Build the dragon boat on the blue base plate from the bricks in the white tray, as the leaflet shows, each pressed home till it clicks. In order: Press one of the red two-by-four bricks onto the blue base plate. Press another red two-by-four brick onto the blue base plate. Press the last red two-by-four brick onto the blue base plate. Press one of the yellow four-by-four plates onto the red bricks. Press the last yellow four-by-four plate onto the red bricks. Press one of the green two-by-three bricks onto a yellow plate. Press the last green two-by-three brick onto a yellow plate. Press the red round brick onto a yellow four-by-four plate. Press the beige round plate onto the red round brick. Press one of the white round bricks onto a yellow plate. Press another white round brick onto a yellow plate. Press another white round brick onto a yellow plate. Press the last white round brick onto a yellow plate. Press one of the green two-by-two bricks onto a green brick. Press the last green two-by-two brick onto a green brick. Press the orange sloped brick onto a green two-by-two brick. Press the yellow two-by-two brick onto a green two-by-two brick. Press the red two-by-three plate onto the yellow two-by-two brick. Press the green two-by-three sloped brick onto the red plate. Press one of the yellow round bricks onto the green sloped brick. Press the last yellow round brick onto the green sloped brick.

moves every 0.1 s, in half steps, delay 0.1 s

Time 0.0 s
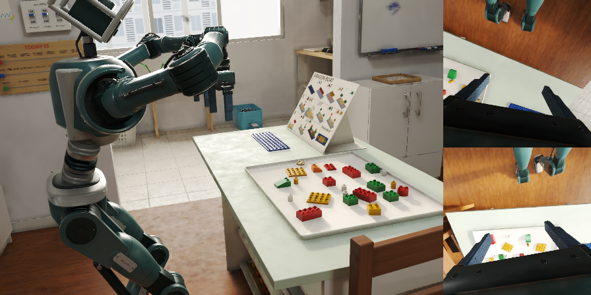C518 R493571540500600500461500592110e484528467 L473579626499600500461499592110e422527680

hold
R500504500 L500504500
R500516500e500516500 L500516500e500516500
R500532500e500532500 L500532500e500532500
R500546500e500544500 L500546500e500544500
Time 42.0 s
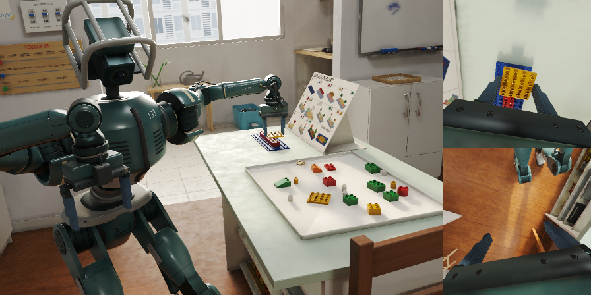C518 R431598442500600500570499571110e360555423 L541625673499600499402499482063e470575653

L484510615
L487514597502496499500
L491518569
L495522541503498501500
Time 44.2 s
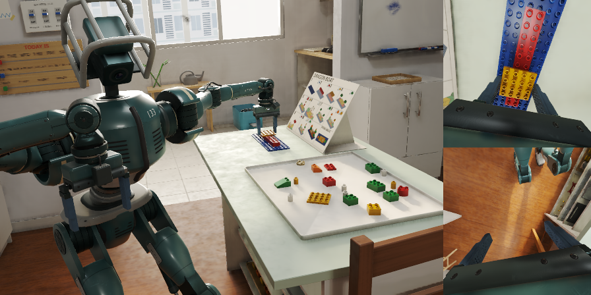C518 R431598442501600500570499571110e360555423 L537632699499600501403499478063e480577652

L500518500
hold
L500520500
L500526500
L500532500
L500530500
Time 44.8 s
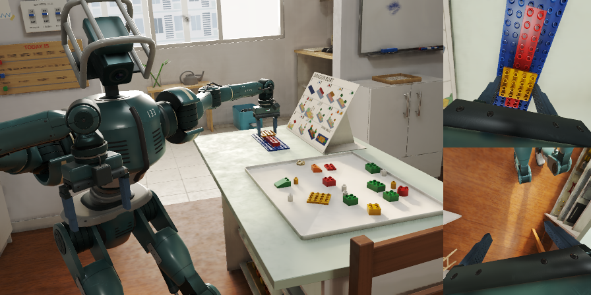C518 R431598442501600500570499571110e360555423 L537634699499600501403499478063e480578652

hold
hold
hold
L500508500
L500502500498500501510
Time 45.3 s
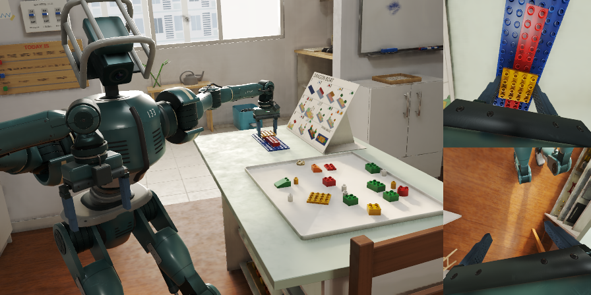C518 R431598442501600500570499571110e360555423 L537635699499600501403499478063e480578652

L500500500498500501506
hold
hold
hold
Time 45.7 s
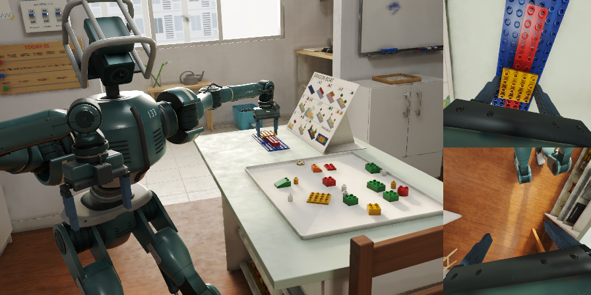C518 R431598442500600500570499571110e360555423 L537635699499600500403499478069e480578652

hold
L502478492
L504456476500502500503e482486504
L509450438500506500500e462488507
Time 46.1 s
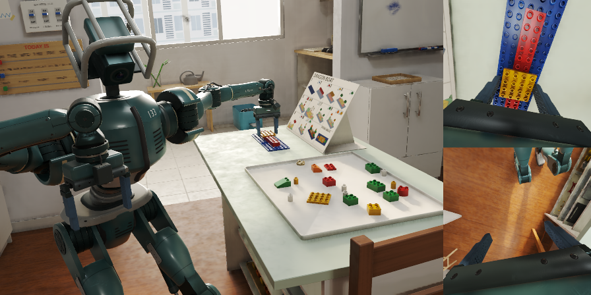C518 R431598442500600500570500571110e360555423 L538630697499600500402499478071e478576652

L517460401500510500500
L521472377500514500500
L521480363498516501500
L522486360498514501500e487504501
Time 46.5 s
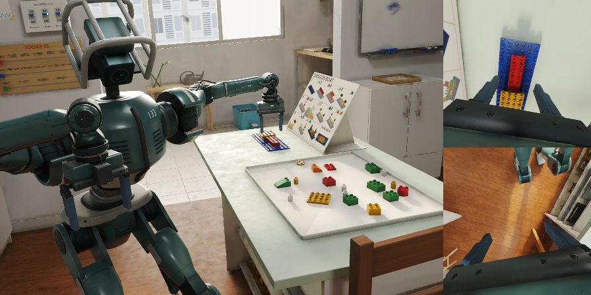C518 R431598442500600500570500571110e360555423 L542624673499600501401499487072e470574653

L522492360498514501500e504508500
L524494359497514499500e513506499
L523496357497514499500e530498496
L524498356497516499500e545500493
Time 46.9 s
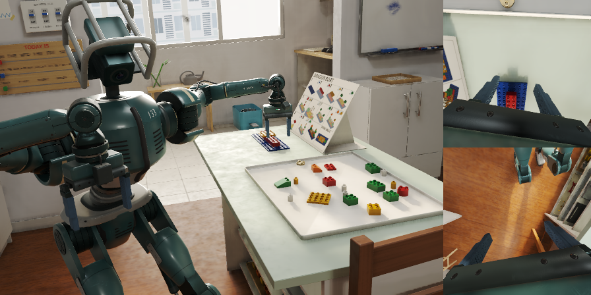C518 R431598442500600500570500571110e360555423 L546622648499600501400499496072e471575653

L524500359498516501500e555504490
L524500359498514501500e564502486
L521502358498514501500e576502479
L524502359498516501500e584502472
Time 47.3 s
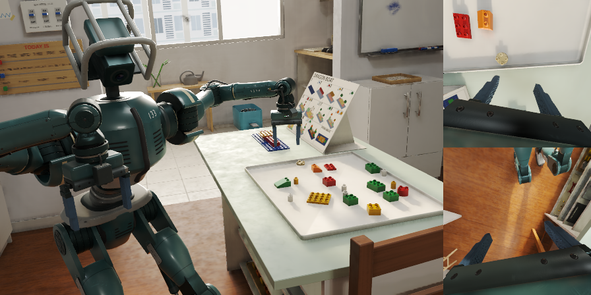C518 R431598442500600500570500571110e360555423 L550622618499600501400499507072e482575651

L523506362500516500500
L522506360499514498500
L520506361497514499500
L521508363498514501500
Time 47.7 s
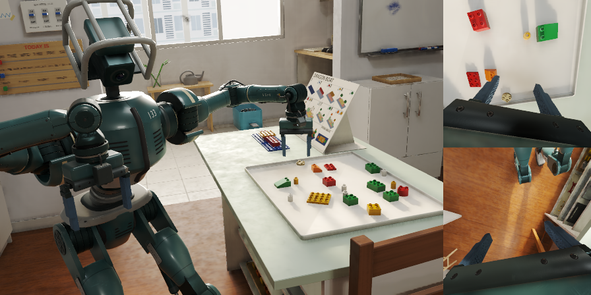C518 R431598442500600500570500571110e360555423 L556623585499600501402499519072e506575640

L524510363500514500500
L523512362499514498500
L521512363499514498500
L520516375500514500500
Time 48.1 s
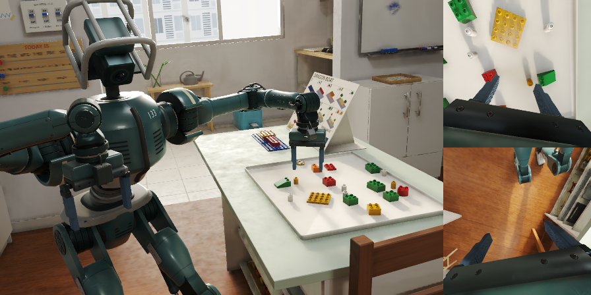C518 R431598442500600500570500571110e360555423 L560626556499600501404499529072e525577621

L518518388500512500500e557506409
L514520416497510499500e537500430
L510518444
L504512476499502498500
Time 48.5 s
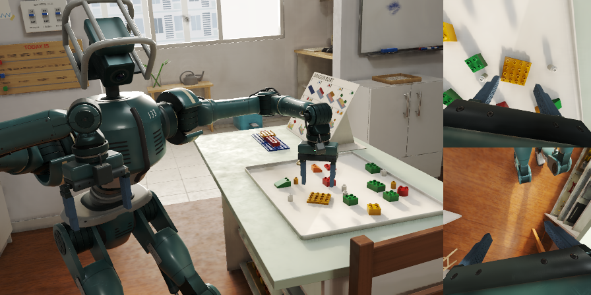C518 R431598442500600500570500571110e360555423 L563630538499600501407499535072e534578606

hold
hold
hold
hold
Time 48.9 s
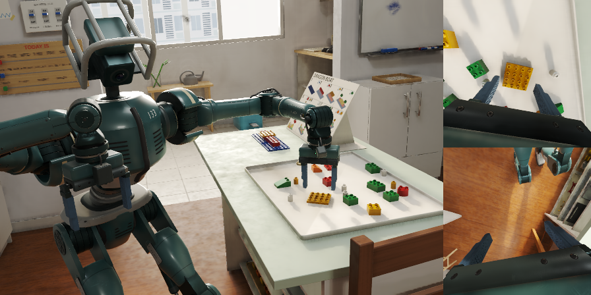C518 R431598442500600500570499571110e360555423 L563630537500600501407499536072e534578605

hold
L500512500
L500524500
L501532502
L502534499
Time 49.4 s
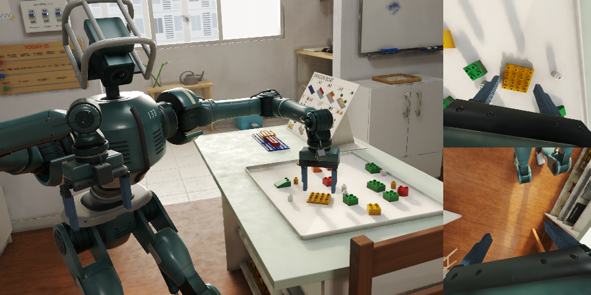C518 R431598442500600500570499571110e360555423 L563634537500600501407499536072e534578605

L500530500
L500522500
hold
L500504500
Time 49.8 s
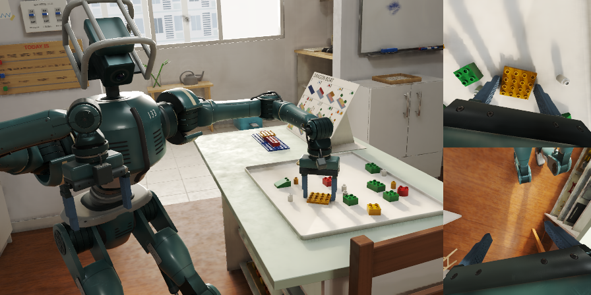C518 R431598442500600500570499571110e360555423 L563639537500600501407499536072e534580605

hold
L500500500500500500460
L500498500500500500460
L500498500500500500460
L500500500500500500460
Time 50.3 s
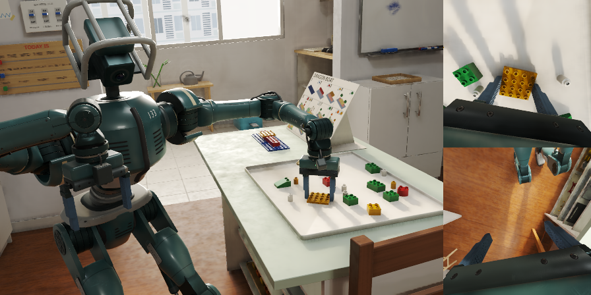C518 R431598442500600500570499571110e360555423 L563639537500600501407499536063e534580605

L500500500500500500490
L500500500500500500490
L500500500500500500490
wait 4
L499478510
L495460526500498500500
L490456565500492500500
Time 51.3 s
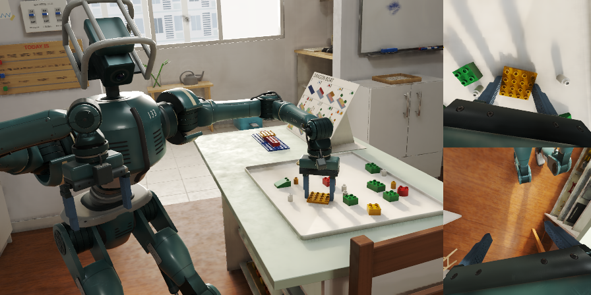C518 R431598442500600500570499571110e360555423 L563636538500600501407499536063e533579608

L484466601500488500500
L481472626498486501500
L479478635500484500500
L480486636501484502500
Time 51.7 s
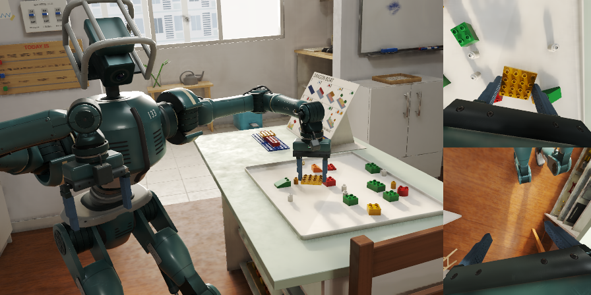C518 R431598442500600500570499571110e360555423 L560629560500600500404500527063e520576628

L479488635501484502500
L479490637501484502500e407492574
L478492640501484502500e403498564
L479494637501484502500e404502554
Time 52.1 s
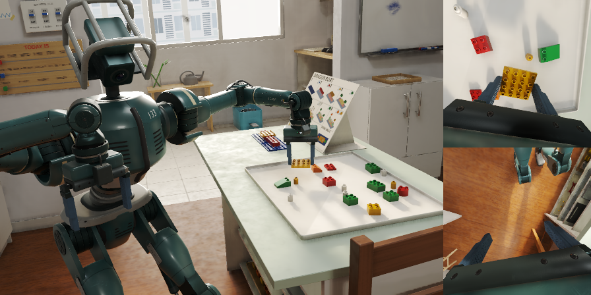C518 R431598442500600500570499571110e360555423 L556627585500600500401500517063e505574640

L480494639500484500500
L480494636502484499500
L480496636503484501500
L480498639503484501500e433500517
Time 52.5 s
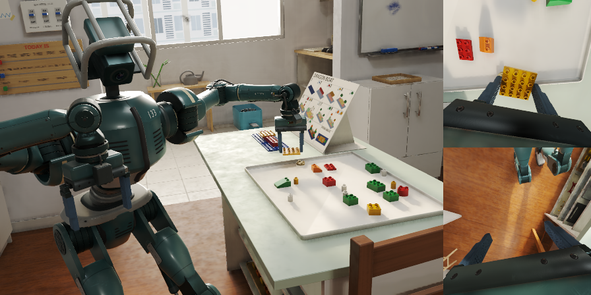C518 R431598442500600500570499571110e360555423 L551625618500600500400500504063e482573651

L480500639500484500500e442502512
L480500639500482500500e451502509
L478500640502482499500e464502506
L479504637502484499500
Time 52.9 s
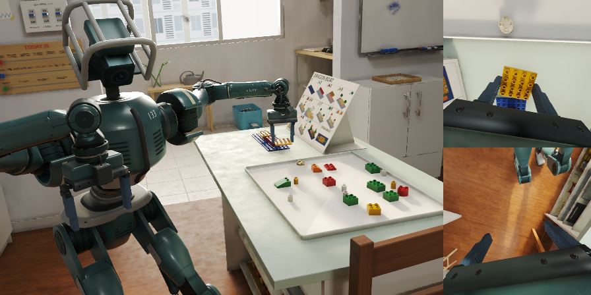C518 R431598442501600500570499571110e360555423 L547625643499600500400499493063e473574653

L478508636500484500500
L481510626501486502500
L485514613503488501500e513508499
L490518579503490501500
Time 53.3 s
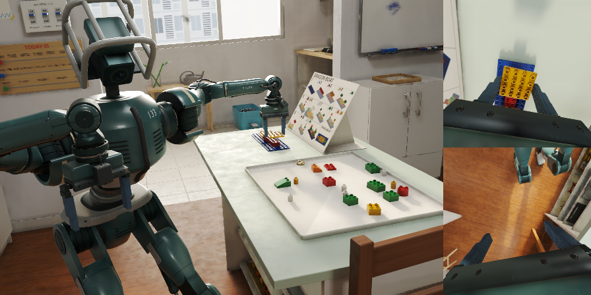C518 R431598442500600500570499571110e360555423 L543626672499600499402499482063e471573653

L495522545502494499500
L499514522
hold
L502500499
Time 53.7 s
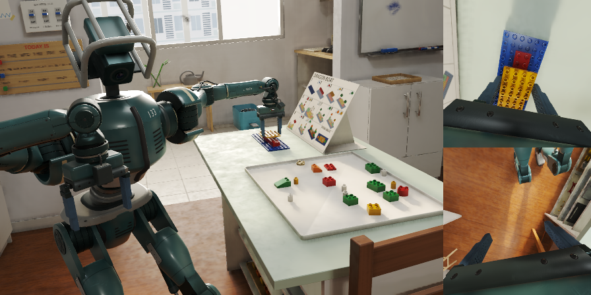C518 R431598442500600500570499571110e360555423 L541630684499600500403499477063e473575653

hold
hold
hold
L500506500
L500512500
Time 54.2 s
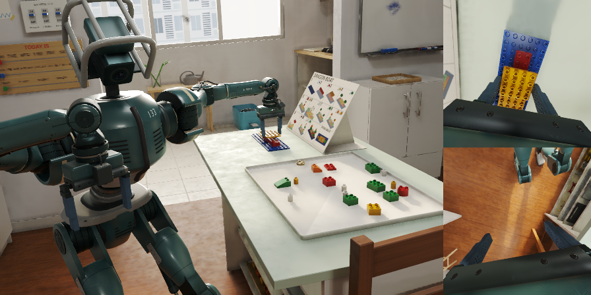C518 R431598442500600500570499571110e360555423 L541630684499600500403499477063e473575653

L501510502
L501506502
L500504500
L500504500
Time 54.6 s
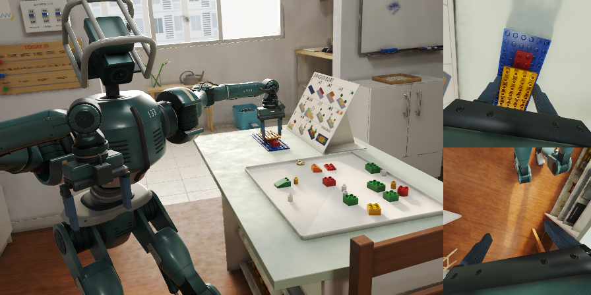C518 R431598442500600500570499571110e360555423 L541632684499600500403499477063e473576653

L499502503
L499502503
L500502500
L500504500
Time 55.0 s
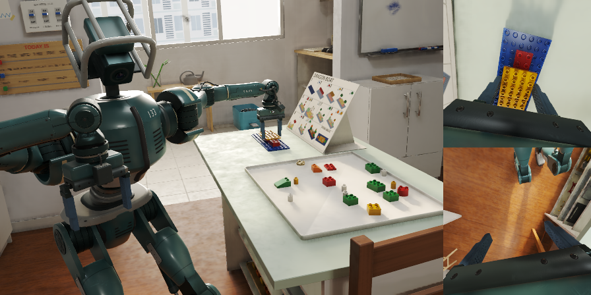C518 R431598442500600500570499571110e360555423 L541632684499600500403499477063e473576653

L500512500
L500518500
L500520500
hold
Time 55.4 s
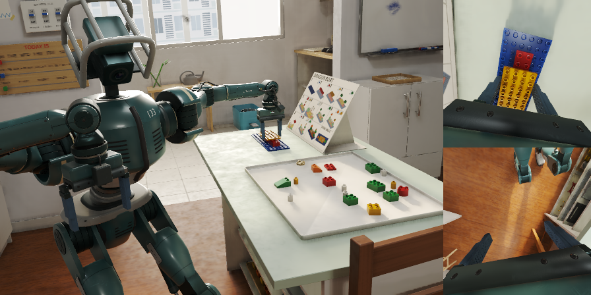C518 R431598442501600500570499571110e360555423 L541632684500600501403500477063e473576653

hold
L500526500
L500534500
hold
L500522500
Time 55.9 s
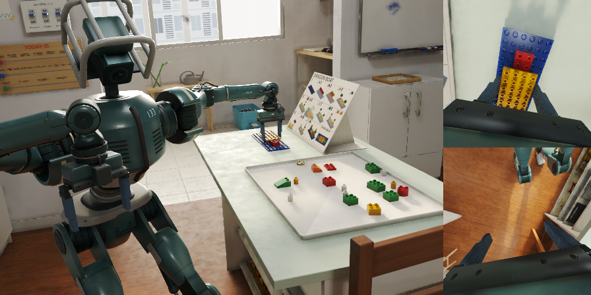C518 R431598442501600500570499571110e360555423 L541635684500600501403500477063e473577653

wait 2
L500510500
L500502500498500501510
L500502500498500501506
L500500500
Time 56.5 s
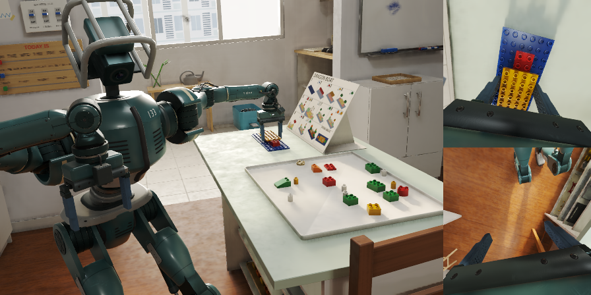C518 R431598442500600500570500571110e360555423 L541635684500600500403500477071e473577653

hold
hold
hold
L500474500
L506450494500496500487
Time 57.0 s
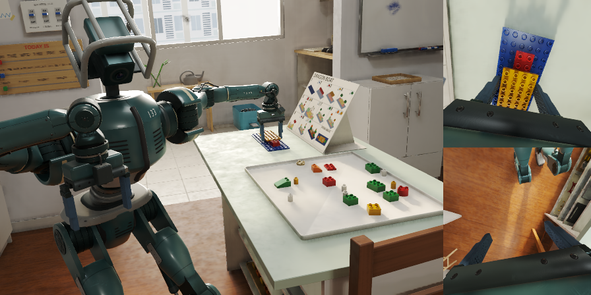C518 R431598442500600500570499571110e360555423 L541635684500600500403499477069e473577653

L529444463498484501500e517486497
L557454428496470500500
L575466405493460497500
L582474396493456497500
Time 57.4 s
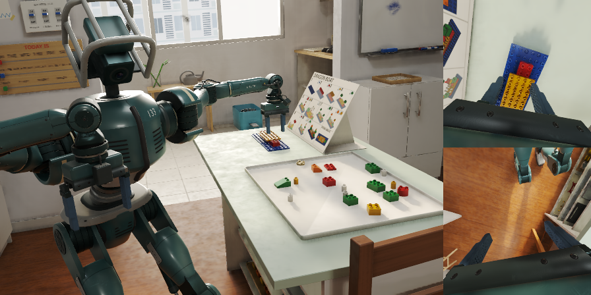C518 R431598442500600500570500571110e360555423 L549624674500600498407499463056e479573652

L585480394493454497500e558502483
L588484390492452495500e563504480
L587488393494452494500e561506477
L588488390494452494500e571502471
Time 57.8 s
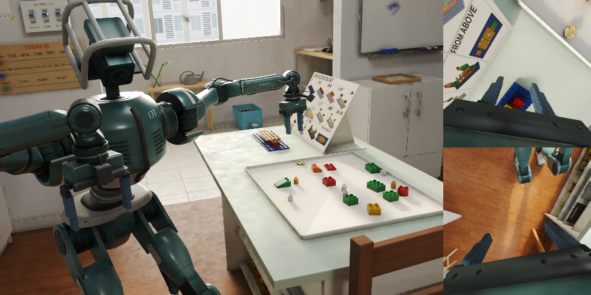C518 R431598442500600500570499571110e360555423 L567620652505600494425500434056e492573648

L589492392494452494500e572504465
L588494395496452493500e569506460
L588494395495452491500
L587498393496454493500
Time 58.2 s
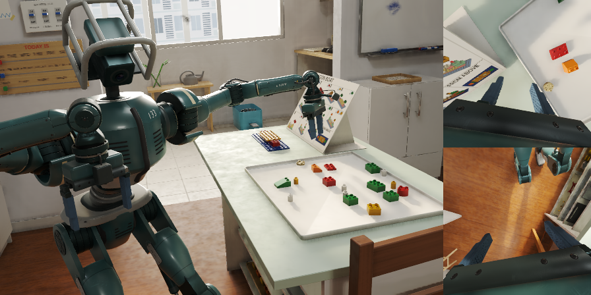C518 R431598442500600500570500571110e360555423 L583618632510599494448500415056e504574642

L589500392498452492500
L588504395499452491500
L588508395499452491500
L586516398499454491500
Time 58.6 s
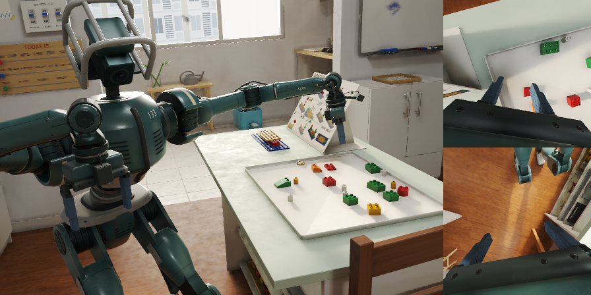C518 R431598442500600500570500571110e360555423 L602618609517598497480501402056e520575628

L578528405499458491500
L563538426500466493500
L537544456500480496500
L515542486501492497500
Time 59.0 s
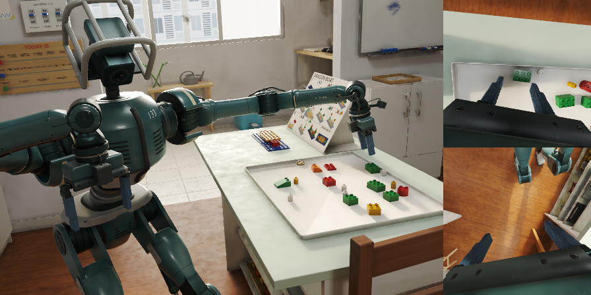C518 R431598442500600500570500571110e360555423 L619625588522597503512500401056e534579605

L504528502
hold
hold
hold
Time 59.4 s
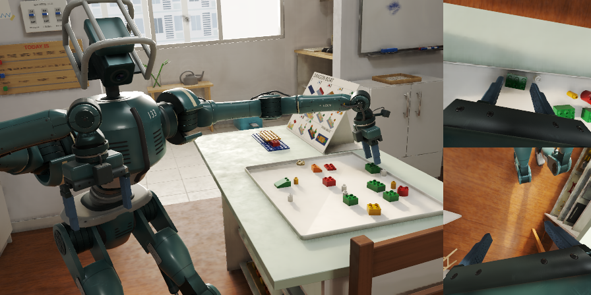C518 R431598442500600500570499571110e360555423 L619630587523597504514501401056e534580604

hold
hold
L498512501
L498526501e501502502
L500530500e500504500
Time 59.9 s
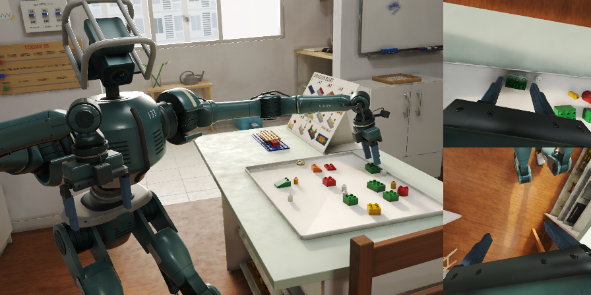C518 R431598442500600500570499571110e360555423 L619633588523597504514501401056e534581605

L500524500e502504499
L500514500e503500501
Le502500499
hold
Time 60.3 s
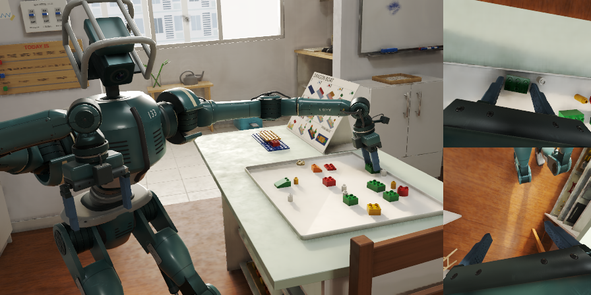C518 R431598442500600500570499571110e360555423 L619636588523597504514501401056e534581605

L500500500500500500460
L500502500500500500460
L500500500500500500460
L500500500500500500490
